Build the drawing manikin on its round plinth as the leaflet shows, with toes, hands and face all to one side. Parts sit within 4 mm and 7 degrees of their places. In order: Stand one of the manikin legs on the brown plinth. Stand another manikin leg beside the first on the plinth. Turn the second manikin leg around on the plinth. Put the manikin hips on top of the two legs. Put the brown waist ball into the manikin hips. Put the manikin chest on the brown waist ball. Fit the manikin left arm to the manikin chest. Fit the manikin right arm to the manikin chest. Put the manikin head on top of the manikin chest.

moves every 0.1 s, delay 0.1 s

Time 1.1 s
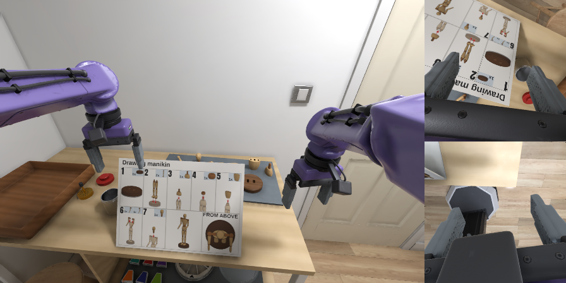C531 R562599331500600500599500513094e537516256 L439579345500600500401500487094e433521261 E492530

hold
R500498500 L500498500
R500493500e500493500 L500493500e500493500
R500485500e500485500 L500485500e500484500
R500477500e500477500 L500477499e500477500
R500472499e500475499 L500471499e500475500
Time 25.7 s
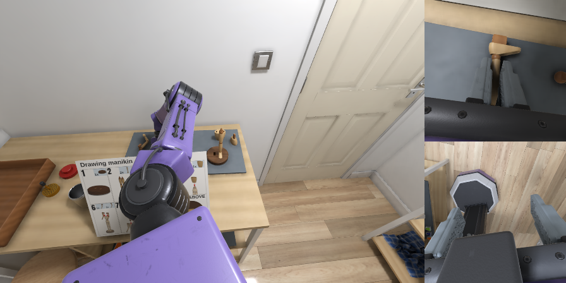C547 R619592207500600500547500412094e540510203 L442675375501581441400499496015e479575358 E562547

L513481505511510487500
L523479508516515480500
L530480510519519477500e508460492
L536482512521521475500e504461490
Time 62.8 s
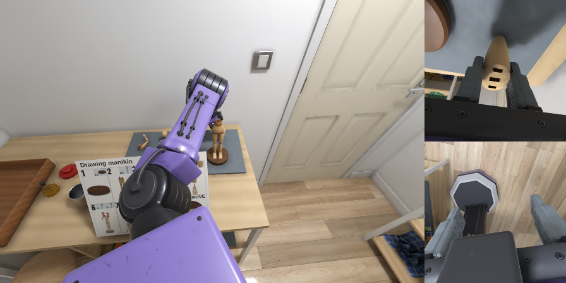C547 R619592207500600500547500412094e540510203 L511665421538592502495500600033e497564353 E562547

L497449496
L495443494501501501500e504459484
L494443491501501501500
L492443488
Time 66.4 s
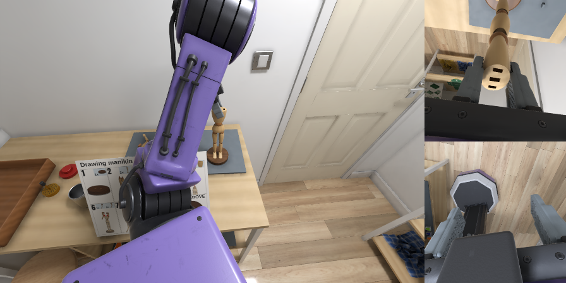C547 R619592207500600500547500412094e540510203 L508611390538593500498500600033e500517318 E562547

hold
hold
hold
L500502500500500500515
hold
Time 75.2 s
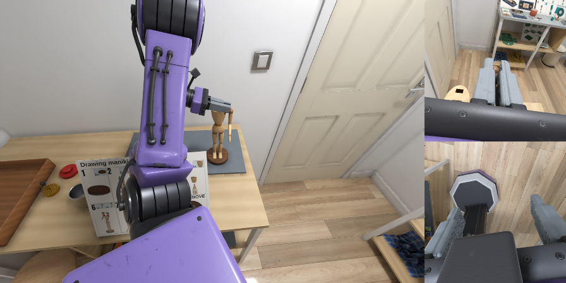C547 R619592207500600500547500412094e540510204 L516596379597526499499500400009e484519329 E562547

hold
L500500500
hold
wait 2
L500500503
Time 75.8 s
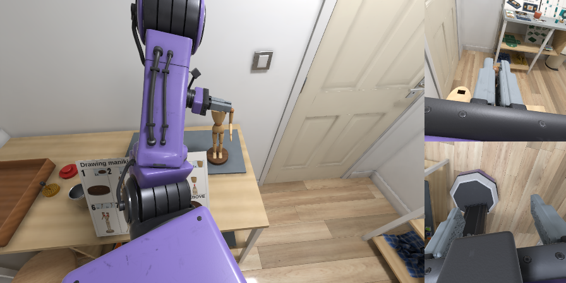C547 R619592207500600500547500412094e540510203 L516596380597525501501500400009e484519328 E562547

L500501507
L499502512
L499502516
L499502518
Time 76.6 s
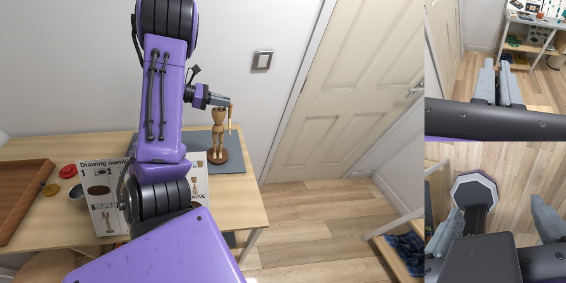C547 R619592207500600500547500412094e540510203 L516597389597525500501500400009e482522333 E562547

L500504502
L500505500
L500506500
L500508500
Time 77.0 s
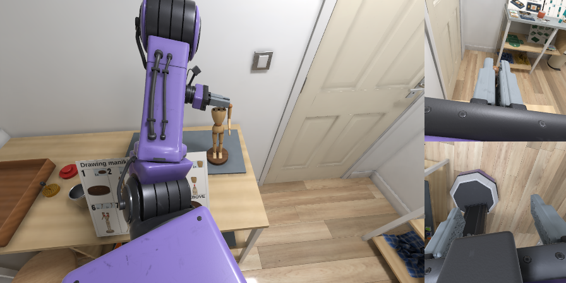C547 R619593207500600500547500412094e540510203 L515598390597525501501500400009e482524335 E562547

L500509500500500501500
L499510500
L499512500
hold
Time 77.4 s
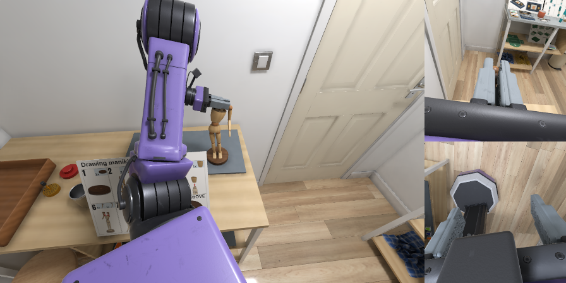C547 R619593207500600500547500412094e540510204 L516600391597525501501501400009e482525337 E562547

hold
L498508502
hold
hold
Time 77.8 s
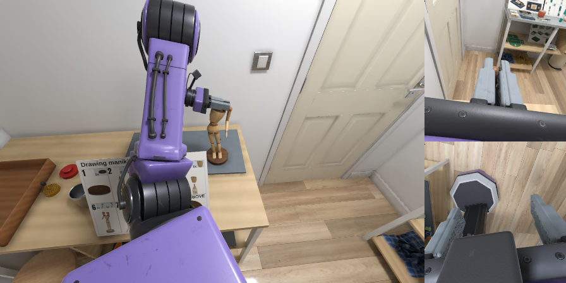C547 R619593207500600500547500412094e540510204 L516601390597525501501501400009e482526337 E562547

hold
hold
hold
hold
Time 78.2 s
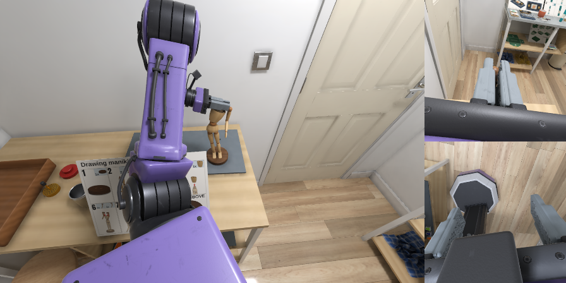C547 R619593207500600500547500412094e540510204 L516601390597525501501501400009e482526337 E562547

hold
hold
hold
hold
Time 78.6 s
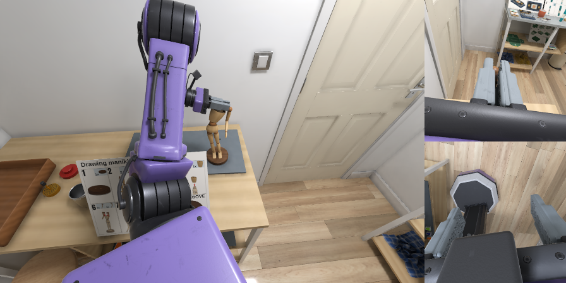C547 R619593207500600500547500412094e540510204 L516602390597525501501501400009e482526337 E562547

L498503501
L498500501
L499499501
L499497501
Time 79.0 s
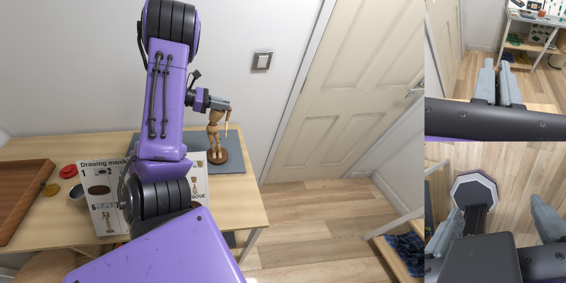C547 R619593207500600500547500412094e540510204 L516601390597526501501500400009e482525337 E562547

L499497500
L499496500
L499495500
L500494500
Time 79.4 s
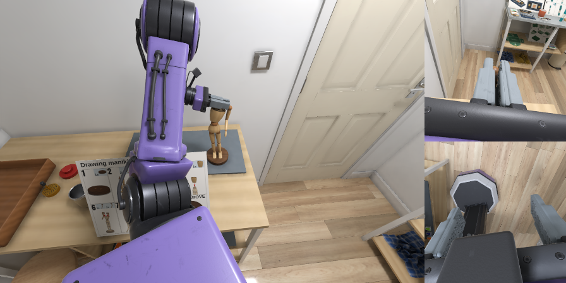C547 R619592207500600500547500412094e540510203 L516600390597526501501500400009e482524335 E562547

L500493500
L500494500e502498497
L500496500e502499499
Le502500500
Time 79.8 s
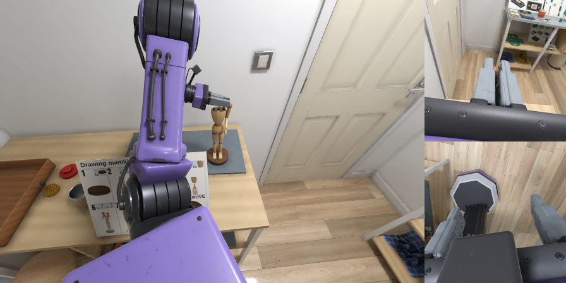C547 R619592207500600500547500412094e540510203 L515597390596526501501500400009e482523334 E562547

L500499500
hold
hold
L500500499500500497500
L499500499500500494500
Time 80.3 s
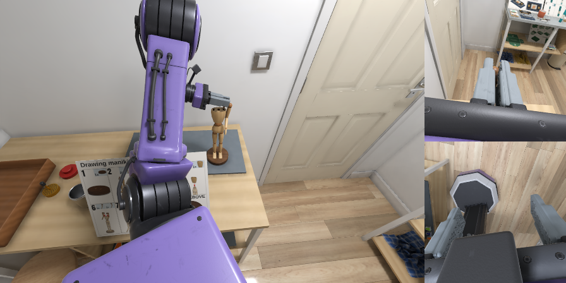C547 R619593207500600500547500412094e540510203 L515597390597526501501500400009e482523334 E562547

L498501500500499491500
L497502500500499491500
L497502500500499491500
L498501500500499492500
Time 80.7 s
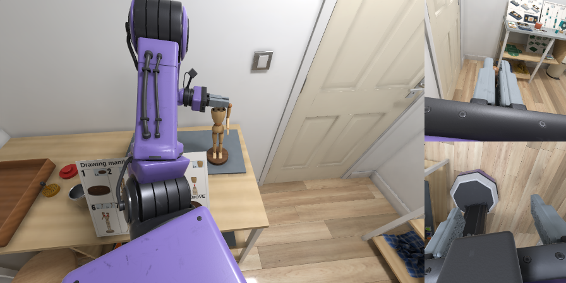C547 R619593207500600500547500412094e540510203 L515598390599516502502500400009e477525336 E562547

hold
hold
hold
L500501499
L499502500
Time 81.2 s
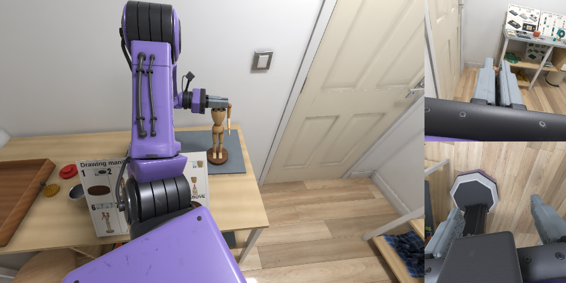C547 R619593207500600500547500412094e540510203 L514598390599510502502500400009e473527338 E562547

L499502500
L499502500
L500503500
L500503500
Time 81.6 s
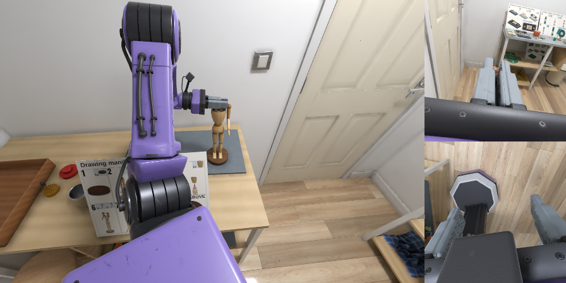C547 R619593207500600500547500412094e540510203 L514599390599510502502500400009e473527338 E562547

L500503500
L500503500
hold
hold
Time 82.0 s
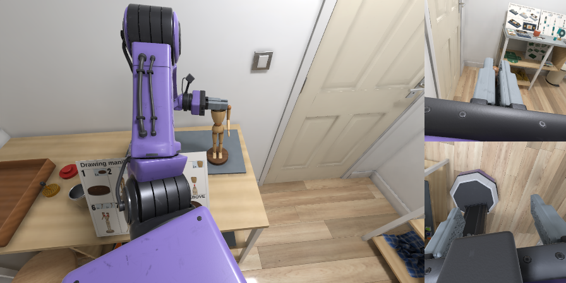C547 R619593207500600500547500412094e540510203 L514600390599510502502500400009e473528339 E562547

hold
L500501499
L500503499
L500504499e503504503
L500504500
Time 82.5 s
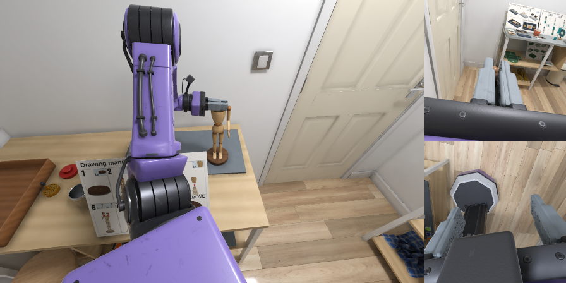C547 R619593207500600500547500412094e540510203 L514601390599510502502500400009e473528340 E562547

L500504500
L500503500
hold
hold
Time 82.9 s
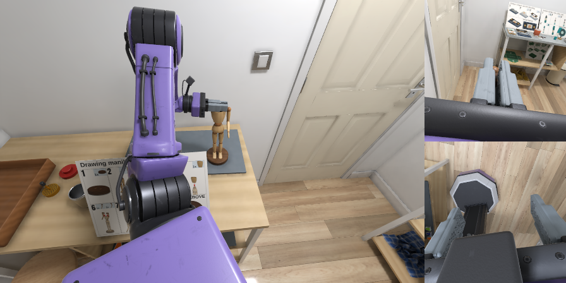C547 R619592207500600500547500412094e540510203 L514602390599510502502500400009e474529340 E562547

hold
L500500500500500500515
hold
hold
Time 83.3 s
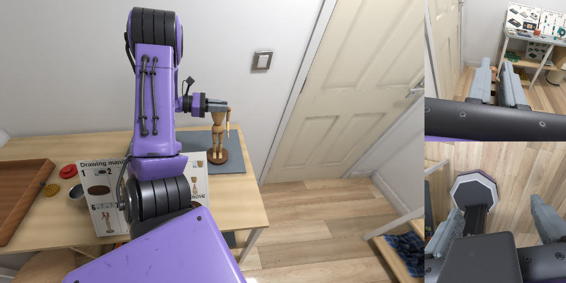C547 R619592207500600500547500412094e540510203 L514602390599510502502500400024e474529340 E562547

hold
L498499500
L494497500
L486493499e498498498
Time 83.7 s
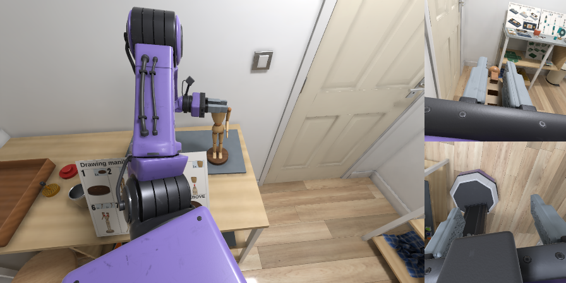C547 R619592207500600500547500412094e540510203 L514602390599510502502500400024e474529340 E562547

L477487499e499496497
L471480499e496493493
L469471499e495489490
L472468499500501500512e494488488
